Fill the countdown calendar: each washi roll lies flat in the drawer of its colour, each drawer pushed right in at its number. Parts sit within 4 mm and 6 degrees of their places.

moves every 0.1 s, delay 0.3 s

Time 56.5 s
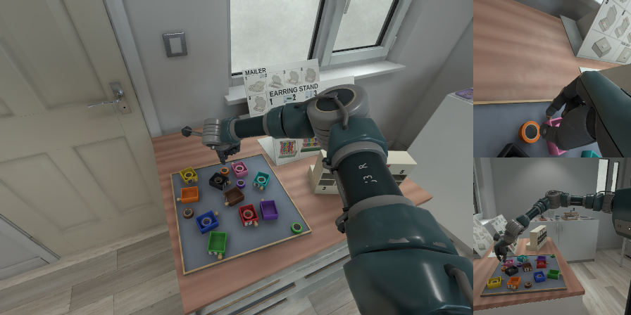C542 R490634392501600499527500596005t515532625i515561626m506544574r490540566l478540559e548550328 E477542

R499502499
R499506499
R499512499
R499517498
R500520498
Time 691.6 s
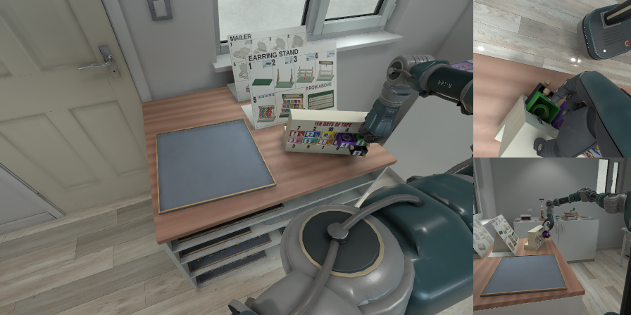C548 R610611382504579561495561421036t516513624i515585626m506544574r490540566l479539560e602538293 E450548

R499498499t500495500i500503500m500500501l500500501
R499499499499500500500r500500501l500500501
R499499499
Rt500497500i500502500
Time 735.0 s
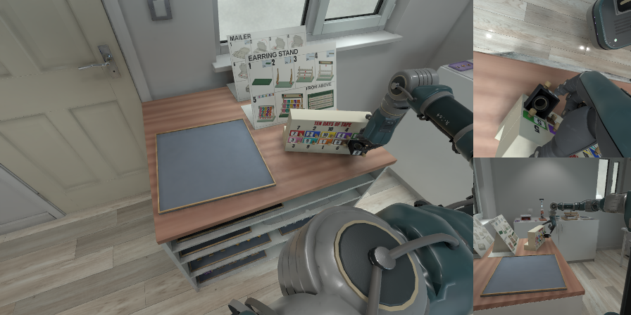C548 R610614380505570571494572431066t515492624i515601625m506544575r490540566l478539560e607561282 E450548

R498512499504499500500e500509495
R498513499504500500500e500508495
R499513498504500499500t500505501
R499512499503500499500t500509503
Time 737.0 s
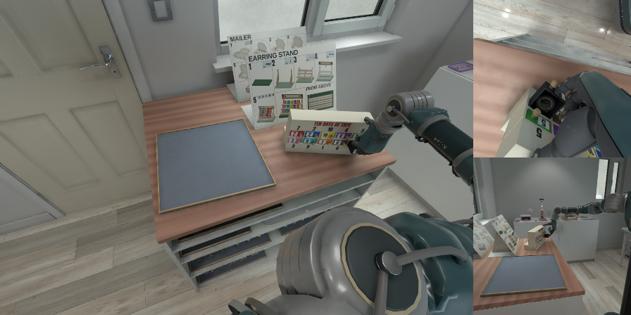C548 R610619382506555583497584445070t516489623i515604624m506544575r490540566l478539560e608568275 E450548

R499505501503499499500
R499505502503500499500
R499505502502500499500t499528504
R499505502502500500500
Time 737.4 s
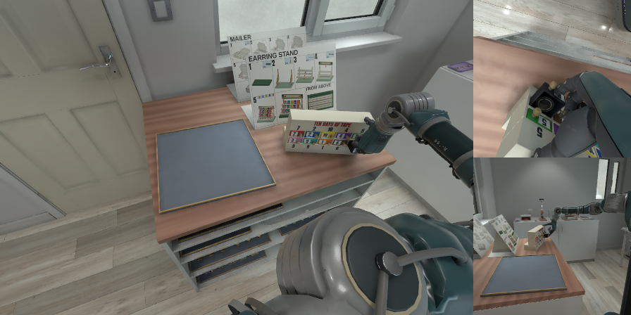C548 R610619382506552585496585448068t515490624i515601625m506544575r490540566l478539560e608568274 E450548

R499505502503500500500
hold
R499505501501500499500t499526503
Ri500491502
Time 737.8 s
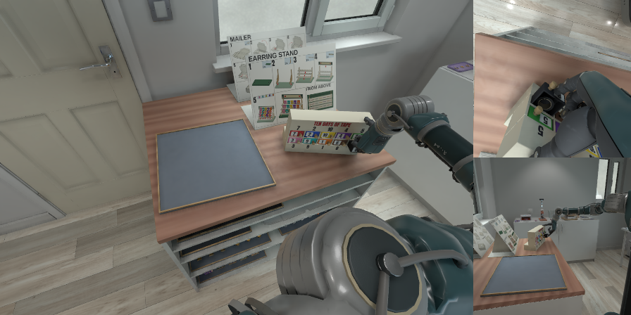C548 R610619383506548587497588452067t515491624i515601625m506544575r490540566l478539560e608569273 E450548

hold
hold
R499503499497500500500e499502505
R499501498494500500500
R499494499491500500500
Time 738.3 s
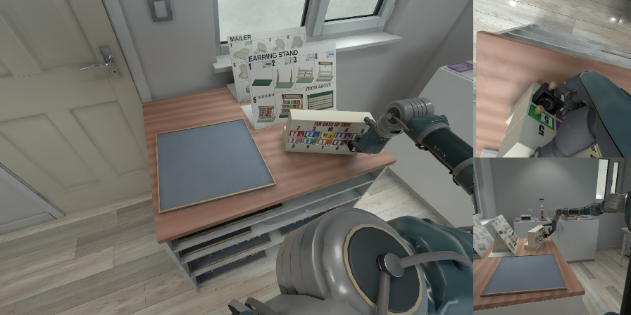C548 R610619383506546588497589454066t515491624i515601625m506544575r490540566l478539560e608570272 E450548

R499488500490500500500t499525503
R498487500491500501500t499521503
R498489500493500501500t500506501
R498493499495500500500t500498500i500501500
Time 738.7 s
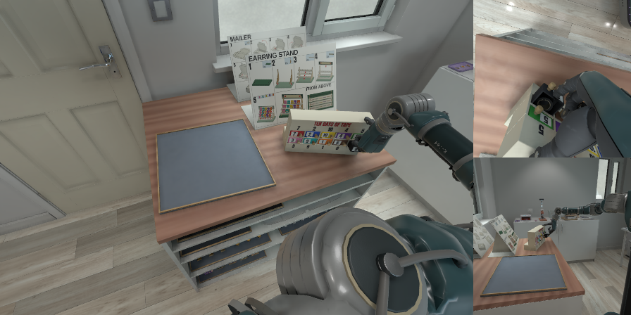C548 R610618383506552585497586448061t515494625i515596626m506544575r490540566l478539560e608568274 E450548

R498497498t501497499i500498500m500500498r500500499l501500499
Rm500500497r500500498l501500498
Rt501501500i500496501m500500497r500500497
Rt500495498i500504498m500500502r500500501l500500501
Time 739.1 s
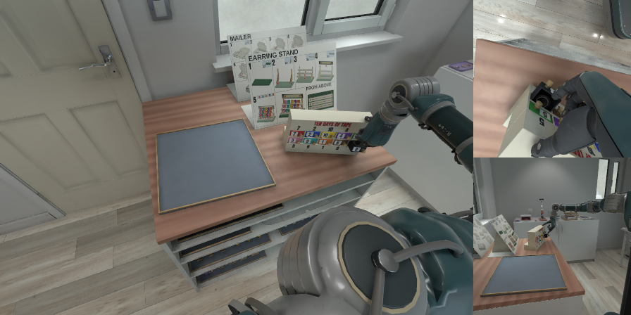C548 R610614382506560580496580440049t514504627i515593627m506544575r490540566l478539560e608564278 E450548

Rt500503500i500496500m500500502r500500501l500500501
Rt501521500i501480500m500500499r500501499l500501499
Rt500497499i500504499m500500501r500500501l500500501
Rt500501500i500500499m500500499r500500499l501500500
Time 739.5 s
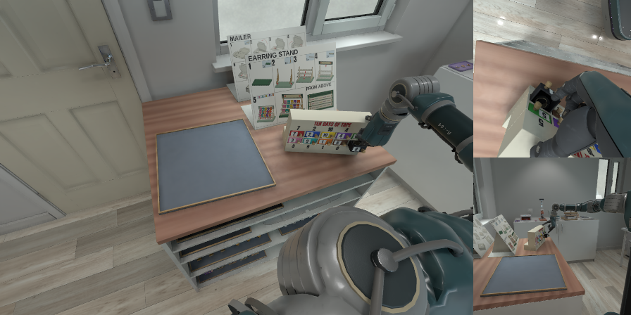C548 R610614382506560580496580440050t515502626i515591627m506544572r490540564l479539558e608564278 E450548

Rt500496499i500508499m500500499l500500499
Rt500494499i500508499m500500501r500500501l500500501
hold
R499500499
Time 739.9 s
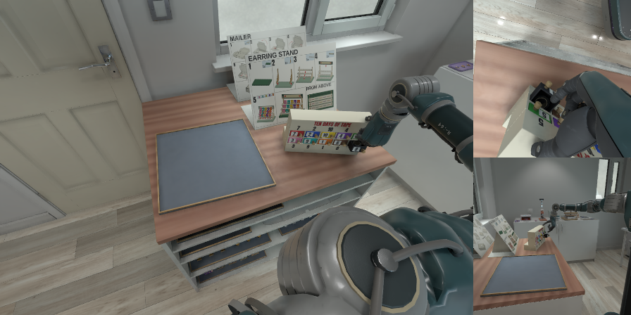C548 R610614382506560579496580440046t515505626i515587627m506544573r490540565l479539559e608564278 E450548

Rt500496499i500503499
hold
R498500500
hold
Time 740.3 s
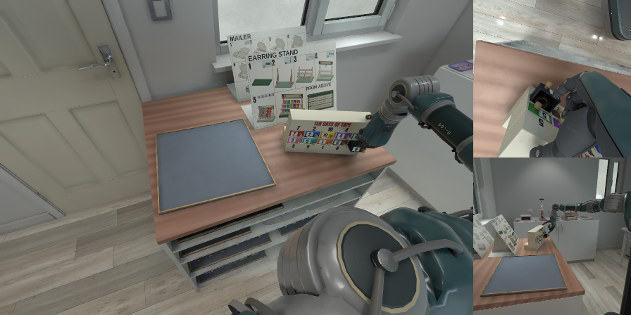C548 R610614382506560579496580440055t515500625i515595626m506544574r490540566l479539560e608564278 E450548

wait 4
R498500500
hold
hold
hold
R498503499501500500500
R499508499502499500500
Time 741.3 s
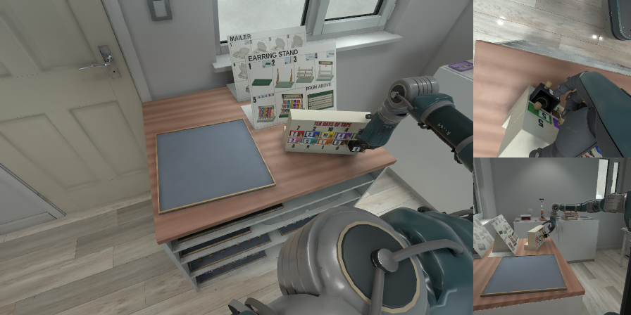C548 R610614382506560579496580440058t515497624i515597625m506544574r490540566l479539560e608564278 E450548

R499511498503500499500e499511497
R499512498504500499500e499512496
R498513498505500500500e500508494
R499514498504500500500t499504501e500507494
R500514499503500500500t499507502e499509497
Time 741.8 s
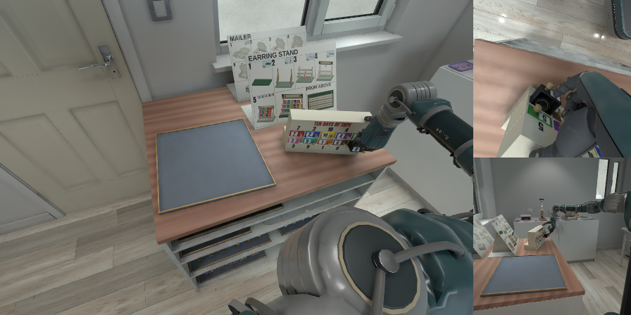C548 R610617382506558581497581442060t515495624i515597625m506544574r490540566l479539560e608566277 E450548

R499512500502500500500t499512502
R499508501502500499500t499517503
R499505501502500499500t499520504
R499504501501500500500t499522504
